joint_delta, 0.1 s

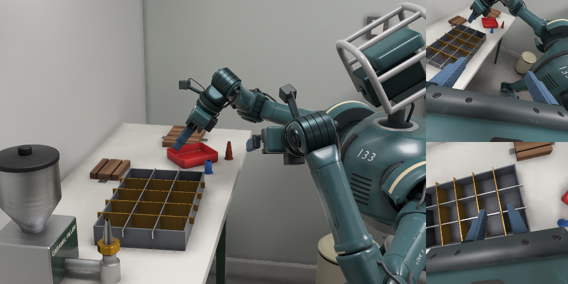R joints 91 52 -61 113 -114 106 67, 505 -262 163, 57 -16 -81, -28 -96 -1, 38. L joints 71 48 -17 111 -54 88 -17, 349 146 294, 1 -90 -45, -100 1 -5, 110. Torso joints 265. Base. Camera 674 1238 713, -16 -93 -34, -99 17 1

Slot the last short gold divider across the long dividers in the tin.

done
